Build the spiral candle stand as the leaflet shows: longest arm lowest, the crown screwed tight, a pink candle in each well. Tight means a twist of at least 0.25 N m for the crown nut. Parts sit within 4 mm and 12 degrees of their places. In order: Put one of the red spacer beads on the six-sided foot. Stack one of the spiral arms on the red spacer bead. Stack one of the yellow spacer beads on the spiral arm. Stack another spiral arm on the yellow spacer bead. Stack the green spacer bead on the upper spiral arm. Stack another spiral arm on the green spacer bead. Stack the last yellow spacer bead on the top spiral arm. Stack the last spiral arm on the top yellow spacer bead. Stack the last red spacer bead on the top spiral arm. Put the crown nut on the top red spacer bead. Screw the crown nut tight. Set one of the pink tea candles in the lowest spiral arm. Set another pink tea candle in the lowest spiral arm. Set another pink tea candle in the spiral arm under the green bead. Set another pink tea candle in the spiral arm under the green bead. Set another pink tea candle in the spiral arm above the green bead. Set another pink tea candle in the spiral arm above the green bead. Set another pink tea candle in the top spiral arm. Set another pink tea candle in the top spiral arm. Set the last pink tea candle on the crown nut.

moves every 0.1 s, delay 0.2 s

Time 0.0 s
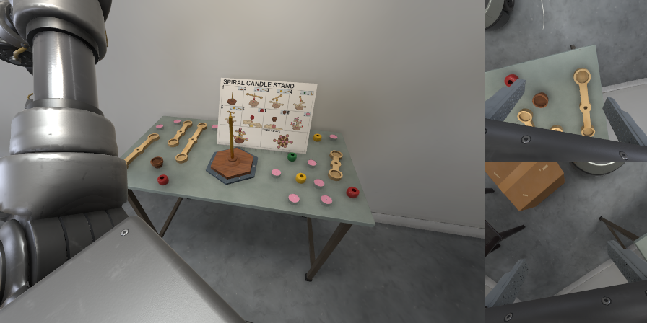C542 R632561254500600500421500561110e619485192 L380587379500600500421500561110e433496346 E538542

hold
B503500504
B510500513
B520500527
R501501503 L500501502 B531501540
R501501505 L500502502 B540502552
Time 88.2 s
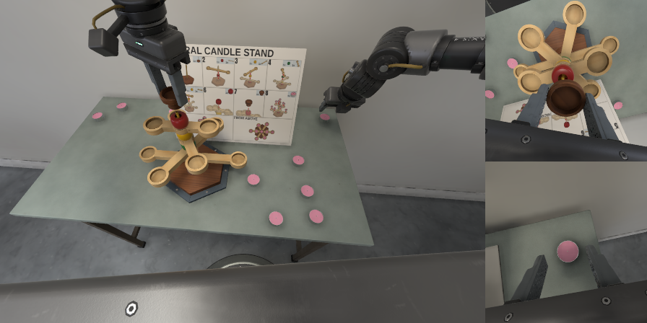C556 R581616390504587550600500492055e619531317 L462564334500600501418500557049e410485299 E496555

L500509500
L500505500
L500502500
hold
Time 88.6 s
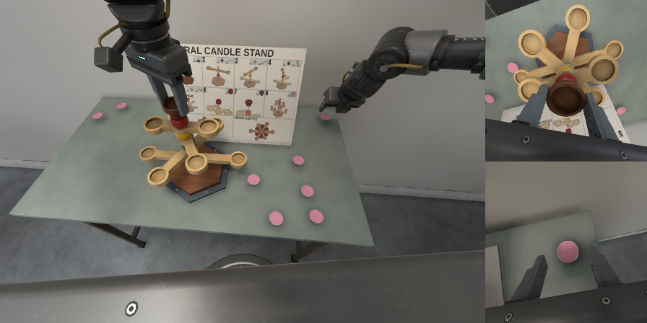C556 R581617390504587550600500492055e619531317 L463568333500600500418500557049e409487301 E496555

hold
L500502500500522500500e502496496
L500502500500544500500
L500502500500554500500
L500502500500556500500e503493495
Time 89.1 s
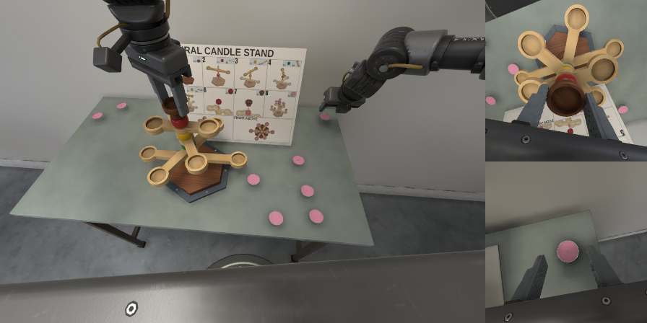C556 R581616390504587550600500492055e619531317 L463567333500600500430500572049e410485299 E496555

L500502500500556500500
L500502500500557500500
L500502500500556500500e504494495
L500502500500556500500
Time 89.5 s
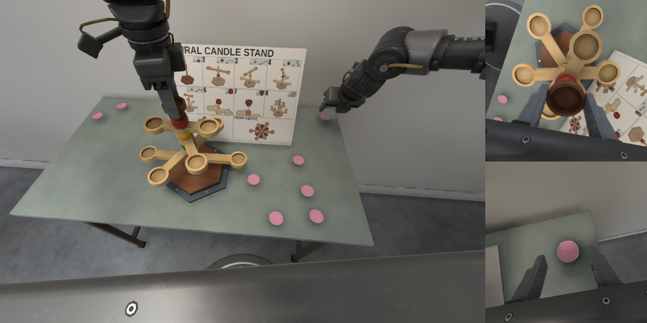C556 R581617390504587550600500492055e619531317 L463568333500600500511500599049e411483298 E496555

L500502500500556500500
L500502500500555500500e505493494
L500502500500556500500
L500502500500556500500
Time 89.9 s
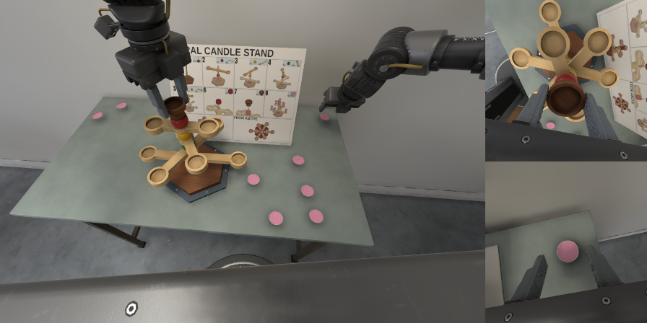C556 R581617390504587550600500492055e619531317 L463568333500600500572500570049e413480295 E496555

L500502499500557500500
L500502499500556500500e506493494
L500502499499556500500
L500502499500556500500
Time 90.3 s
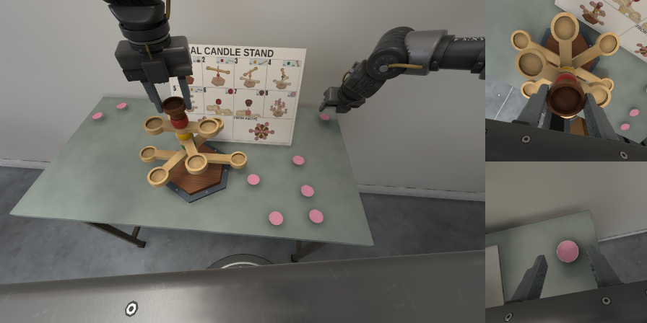C556 R581617390504587550600500492055e619531317 L463568333500600500600500499049e415477293 E496555

L500502499500557500500e500501500
L500502500499557500500
L500502500499556500500
L500502500500556500500e499501502
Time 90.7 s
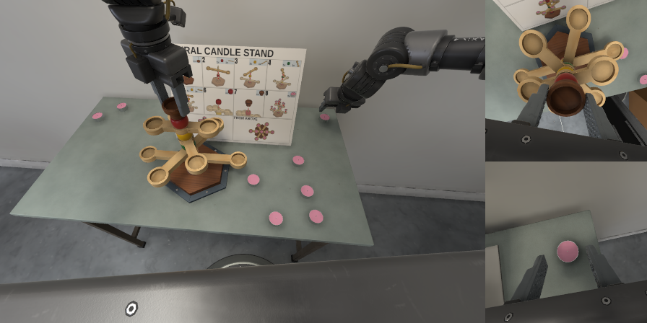C556 R581617390504587550600500492055e619531317 L463568333500600500570500429049e416476292 E496555

L499502500500556500500
L499502500500556500500
L499502500500556500500e500502502
L499502500500556500500
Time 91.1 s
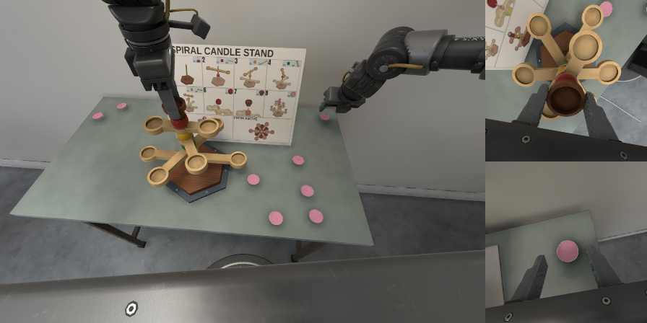C556 R581617390504587550600500492055e619531317 L463568333500600500499500400049e416476291 E496555

L499502500500556500500
L500502500500556500500
L500502500500557500500
L500502500500552500510
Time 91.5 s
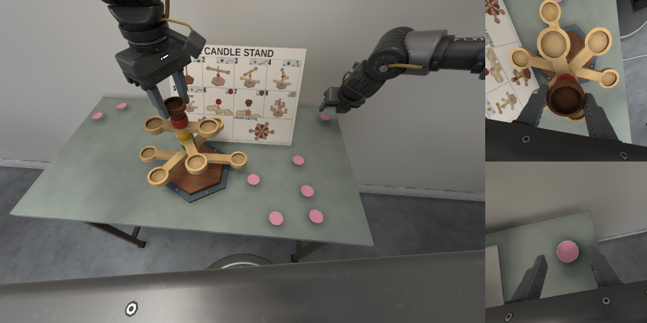C556 R581617390504587550600500492055e619531317 L463568333500600500428500430049e417475291 E496555

L500502500500534500500
hold
hold
L500500501500497500500
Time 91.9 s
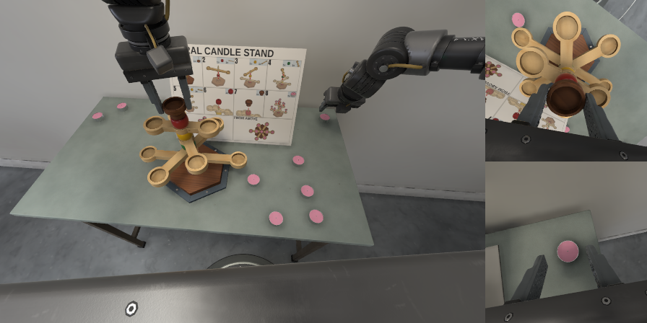C556 R581617390504587550600500492055e619531317 L463568333500600500402500482057e418474290 E496555

L500500500500477500500
L500500500500456500500e497503503
L499500500500445500500
L499499500500442500500
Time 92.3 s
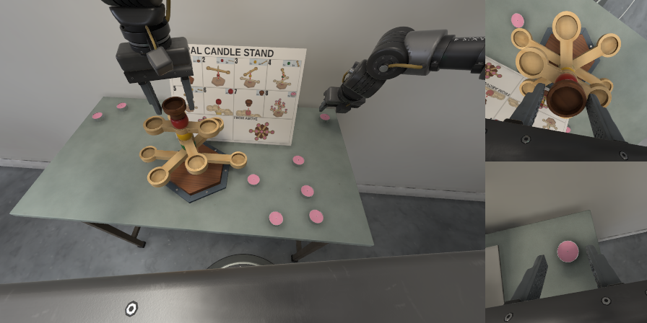C556 R581617390504587550600500492055e619531317 L463568333500600500407500463059e417475290 E496555

L500500500500442500500
L500500500500442500500
L500500500500442500500e496505505
L500500500500442500500
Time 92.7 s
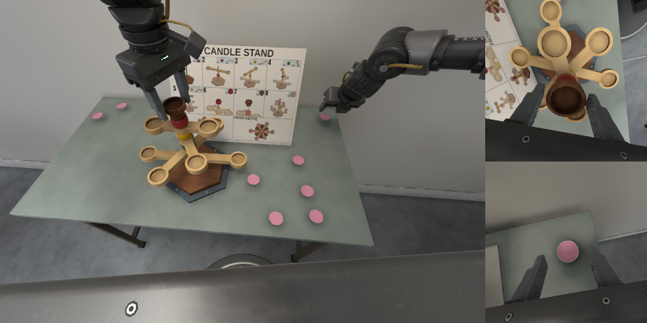C556 R581617390504587550600500492055e619531317 L463568333500600500463500407059e415478293 E496555

L500500499500442500500
L500500500500443500500
L499500500500442500500
L500500500500442500500e498505504
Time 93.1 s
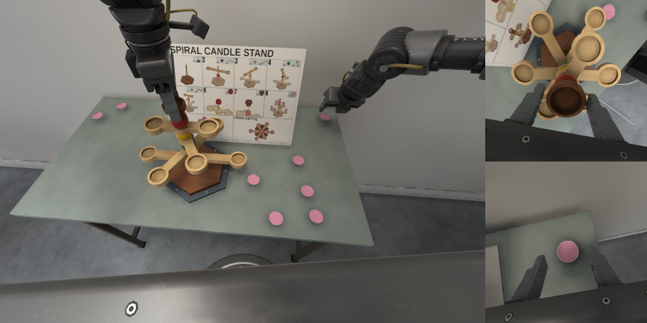C556 R581617390504587550600500492055e619531317 L463568333500600500552500415059e412481296 E496555

L500500499500442500500
L500499499500443500500
L499499500500442500500
L500500500500443500500
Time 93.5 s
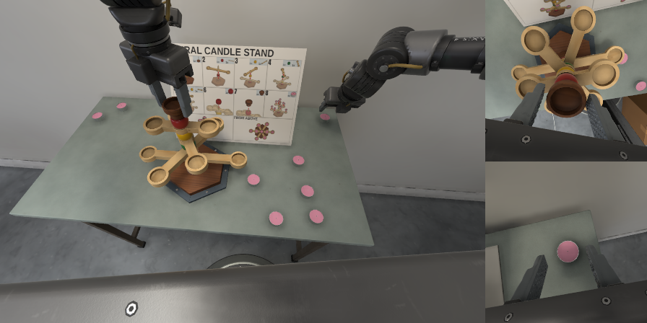C556 R581617390504587550600500492055e619531317 L463568333500600500596500471059e411483297 E496555

L500501500499442500500e499505505
L500500500499442500500
L500500500500442500500
L500500500500442500500e500502502
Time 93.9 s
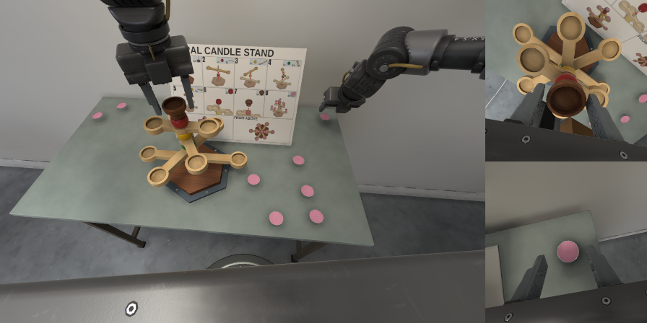C556 R581617390504587550600500492055e619531317 L463568333500600500587500550059e410486300 E496555

L500500500500443500500e502497498
L500499499500443500500
L500499499500443500500e500502501
L500500500500442500500e502498498
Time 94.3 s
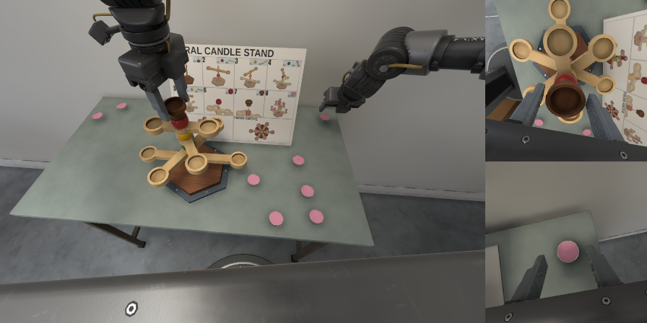C556 R581617390504587550600500492055e619531317 L463568333500600500522500597059e410486300 E496555

L500500500500442500500
L500499499500442500500e499503503
L500500500500442500500
L500500500500447500500e501498499
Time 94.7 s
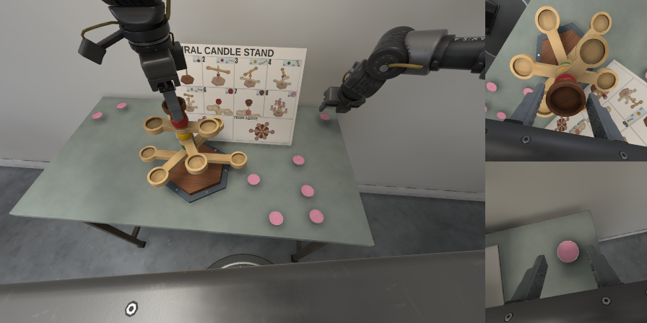C556 R581616390504587550600500492055e619531317 L463568333500600500435500576059e409487301 E496555

L500501500500465499500e502494495
L500499500500485500500
hold
L500500500500500500460
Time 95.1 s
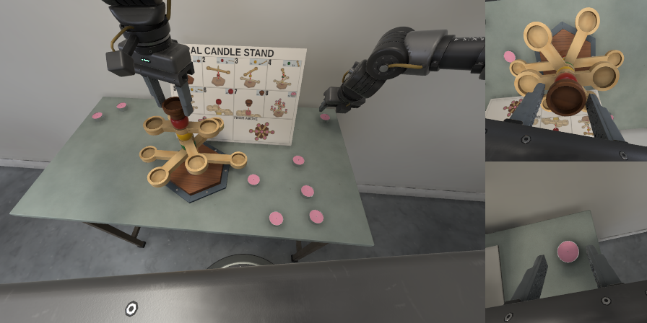C556 R581617390504587550600500492055e619531317 L463568333500600500406500535059e410486300 E496555

L500501500500501500460
L500500500500501500460
L500500499500500500490
L500500499500500500490
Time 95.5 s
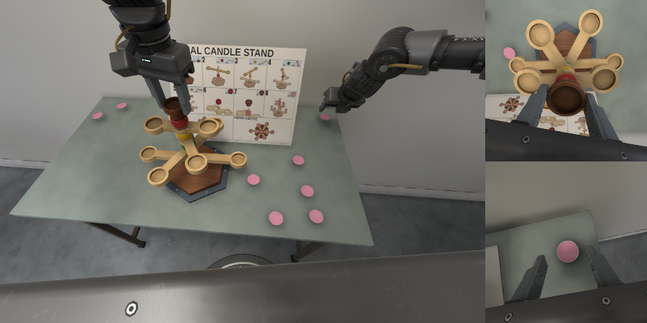C556 R581617390504587550600500492055e619531317 L463568333500600500406500534049e410486300 E496555

L500500499500500500490
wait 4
L500500499500523500500
L500500499500546500500
L500500499499558500500e503493494
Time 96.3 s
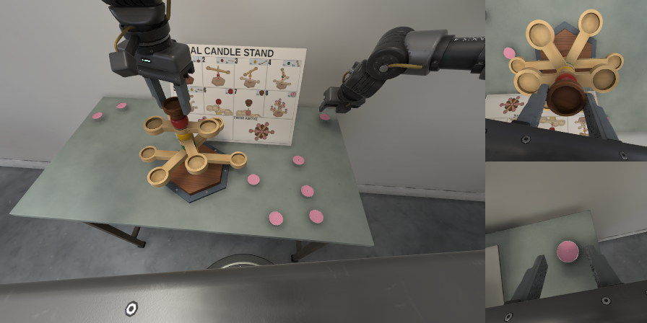C556 R581617390504587550600500492055e619531317 L463568333500600500410500544049e410485300 E496555

L500500500499558500500
L500500500500558500500
L499500500500557500500e504493494
L499500500500558500500
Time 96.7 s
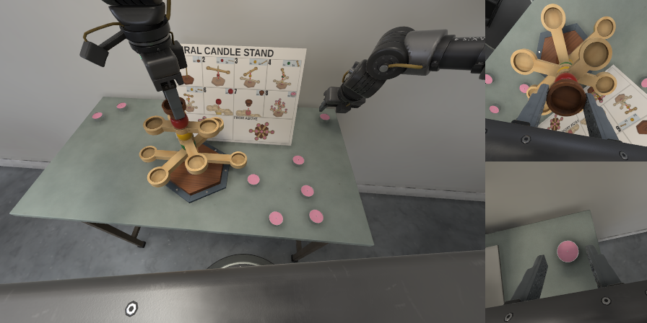C556 R581616390504587550600500492055e619531317 L463568333500600500470500596049e411483298 E496555

L499500500500558500500
L499500500500558500500e506492494
L499500500500558500500
L500500500500559500500
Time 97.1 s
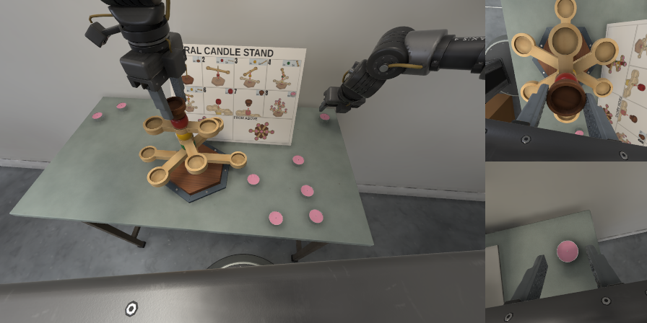C556 R581617390504587550600500492055e619531317 L463568333500600500550500587049e413480295 E496555

L500500500500558501500e507493493
L500500500500558500500
R500500500 L500500500500558500500e508492493
L500500501500558501500e505496497
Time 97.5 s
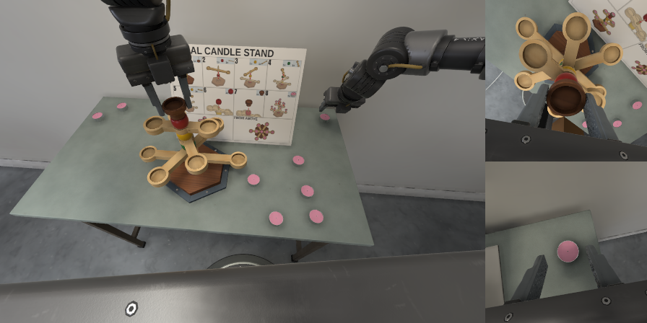C556 R581616390504587550600500492055e619531317 L463568333500600500597500522049e415477293 E496555

L500500501500558500500
L500500501500557500500
L500500500501558500500e499501501
L500500500501559500500
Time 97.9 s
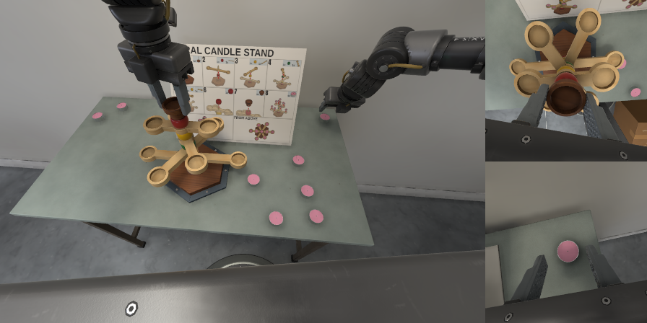C556 R581616390504587550600500492055e619531317 L463568333500600500583500444049e417476291 E496555

L500500501500559500500
L500500500500558500500e500501501
L501500500501557500500
L500500500500557500500
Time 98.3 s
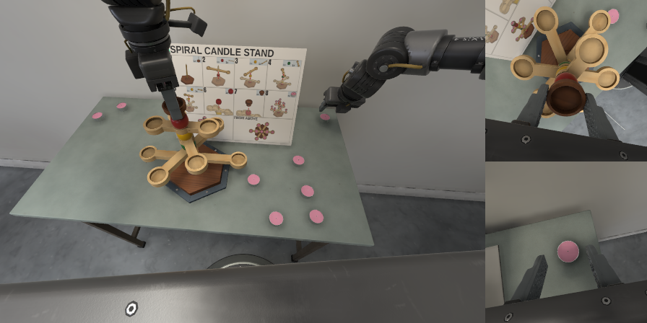C556 R581616390504587550600500492055e619531317 L463568333500600500514500401049e416476292 E496555

L501500500500558500500e499501502
L501500500500558500500
L500500500500559499500
L500500499500559499500
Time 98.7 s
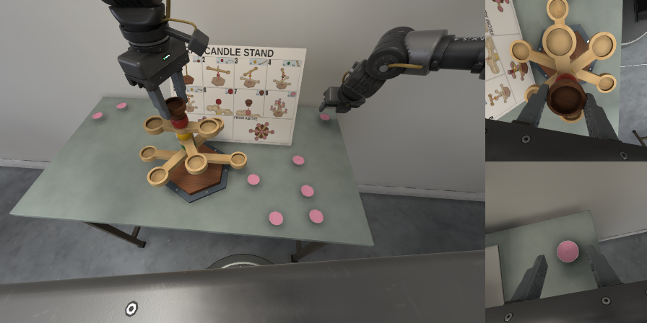C556 R581617390504587550600500492055e619531317 L463568333500600500438500422049e416476292 E496555

L500500499500554500510
L500500500500534500500
hold
L500500499500502500500
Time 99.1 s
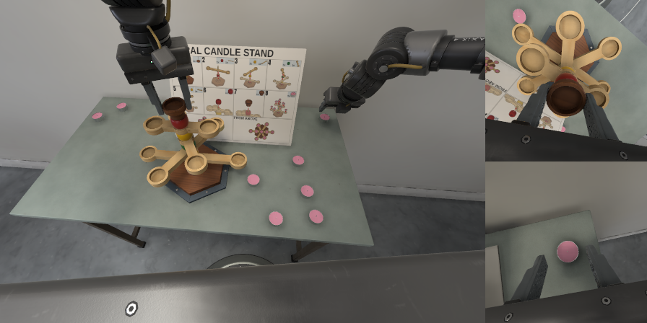C556 R581617390504587550600500492055e619531317 L463568333500600500402500481049e418475290 E496555

hold
hold
L500500500
hold
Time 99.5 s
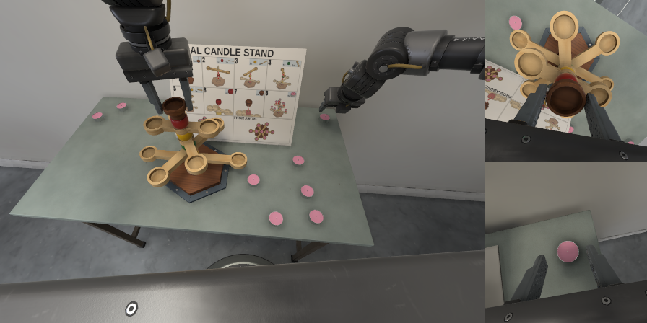C556 R581617390504587550600500492055e619531317 L463568333500600500401500483059e418474290 E496555

L500500500500496500500
L500500500500478500500
L500500500500457500500e495504503
L499500500500445500500
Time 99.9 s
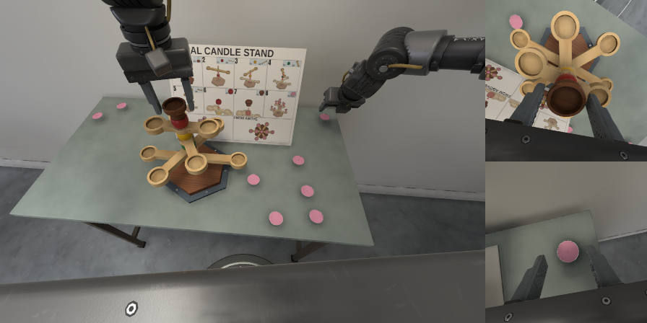C556 R581617390504587550600500492055e619531317 L463568333500600500404500471059e418475290 E496555

L499500500500442500500
L500500500500442500500
L500500500500442500500e495505505
L500500499500443500500
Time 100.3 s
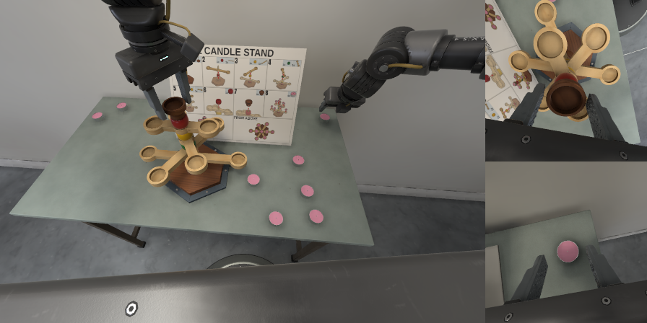C556 R581617390504587550600500492055e619531317 L463568333500600500464500407059e415478293 E496555

L500500499501442500500
L500500500501442500500
L500500500500443500500
L500500500500442500500e497505505
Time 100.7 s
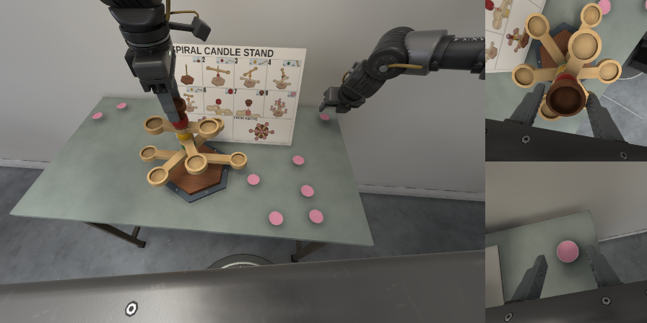C556 R581617390504587550600500492055e619531317 L463568333500600501533500406059e413480295 E496555

L500500500500443500500
L500500500500442500500
L499500500500441500500
L499500500500442500500e498506504
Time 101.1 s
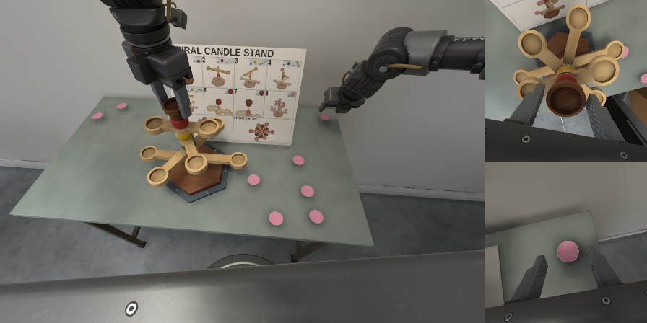C556 R581617390504587550600500492055e619531317 L463568333500600500592500461059e411483298 E496555

L500500500500442500500
L501500499500443500500
L501500499500442500500e498506506
L500500500500442500500e499503503
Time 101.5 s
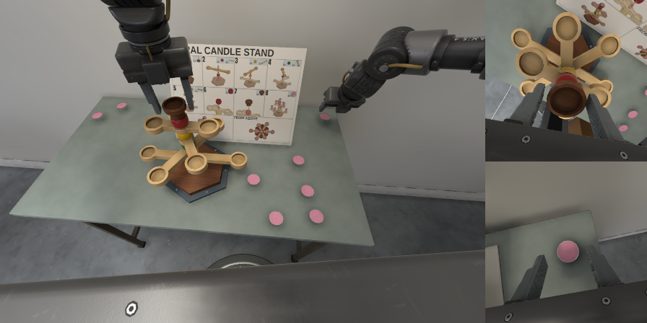C556 R581616390504587550600500492055e619531317 L463568333500600500592500540059e410486300 E496555

L499500500500443500500e501497498
L500500500500442500500
L500499500500442500500e499502502
L500500500500442500500e501498498
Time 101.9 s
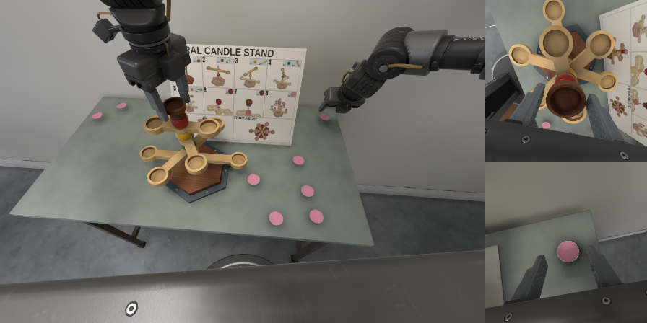C556 R581617390504587550600500492055e619531317 L463568333500600500532500595059e410486301 E496555

L500501500500442500500
L500500499500442500500e499502501
L500499500500442500500e498502501
L500500500500442500500e500497498
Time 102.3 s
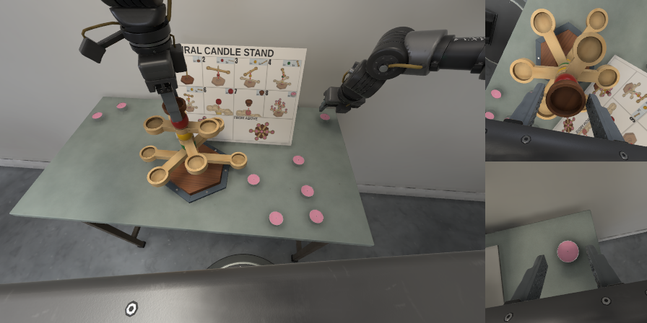C556 R581617390504587550600500492055e619531317 L463568333500600500453500588059e410487301 E496555

L500500500500446500500
L500500499500465500500
L500500500500486499500e499500499
hold
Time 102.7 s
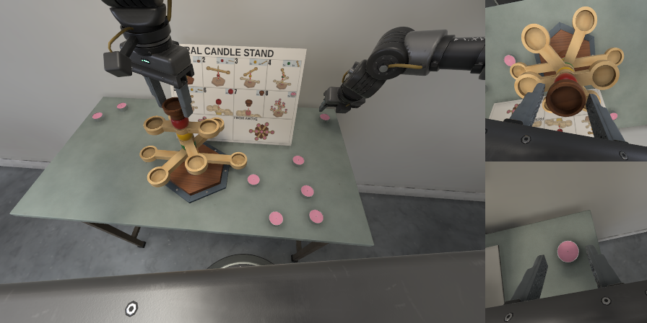C556 R581617390504587550600500492055e619531317 L463568333500600500407500537059e410487301 E496555

L500500500500500500460
L500499499500501500460
L500499499500500500460
L500499500500500500490
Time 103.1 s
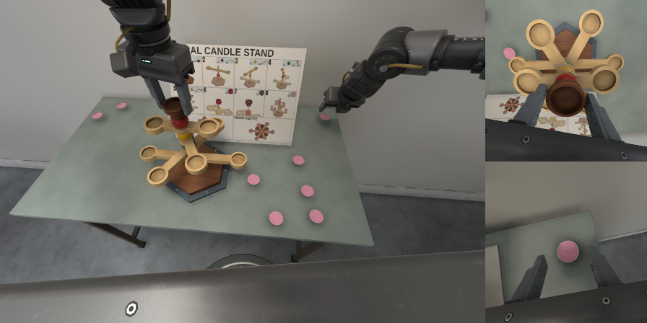C556 R581617390504587550600500492055e619531317 L463568333500600500406500534049e410486300 E496555

L500499500500500500490
L500499500500500500490
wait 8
L500499500500523500500
L500499500500546500500
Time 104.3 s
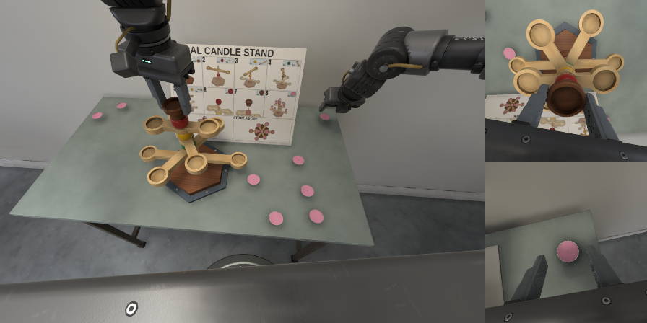C556 R581617390504587550600500492055e619531317 L463568333500600500406500534049e410486300 E496555

L499499499500557500500e503492494
L499499500500558500500
L499499500500557500500
L500499500500558500500e505492493
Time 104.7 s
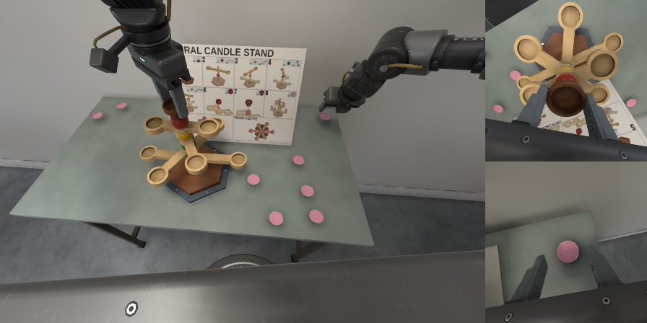C556 R581617390504587550600500492055e619531317 L463569333500600500443500582049e410484299 E496555

L500499500500558500500
L499499500500558500500
L499499500500558500500e505492493
L499499500500558500500
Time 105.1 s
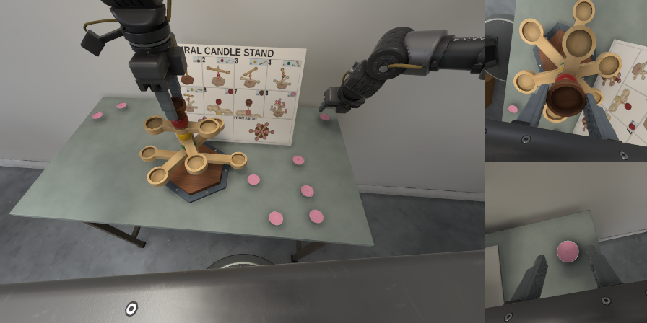C556 R581617390504587550600500492055e619531317 L463569333500600500522500598049e412482297 E496555

L500499500500558500500
L500499500500558500500
L500499500500558500500e507491492
L500499500500558500500
